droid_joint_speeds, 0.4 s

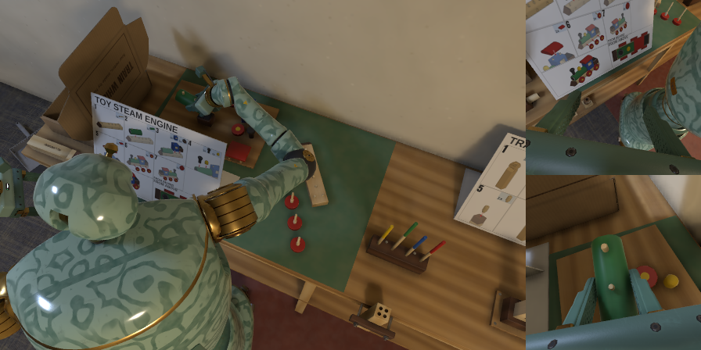R joints 39 52 -22 103 -132 71 -33, 599 -296 93, 59 43 -69, 60 -80 1, 43. L joints 77 69 -57 134 -86 76 -56, 369 143 218, -5 -71 -70, -100 7 0, 84. Torso joints 242. Base. Camera -233 -185 1131, 42 -18 -89, -40 -91 -1

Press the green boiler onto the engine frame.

[-1.38, 0.44, 1.20, 0.77, -0.02, -0.34, 0.72, 0.70, -0.01, 0.00, 0.00, 0.00, 0.00, 0.00, 0.00, 0.24, 0.002, 0.000, 0.000, 0.000]
